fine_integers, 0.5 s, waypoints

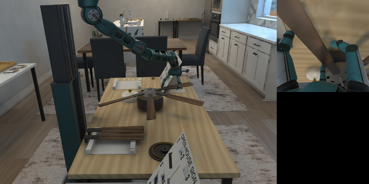R 579 271 123, -2 -2 -100, -47 -88 3, 125, tips 0 -90 150, 29 17 153, -77 45 150. Base. Camera 398 -1327 723, -5 93 -37, 100 4 -3
57911,27135,12346,30167,-7628,-252,12501,0,-9016,15019,2876,1661,15268,-7711,4452,15001,0,0,0

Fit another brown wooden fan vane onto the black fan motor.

57778,26999,15782,30429,-8062,431,12513,0,-8994,15031,2909,1606,15274,-7799,4487,14993,-6,0,6
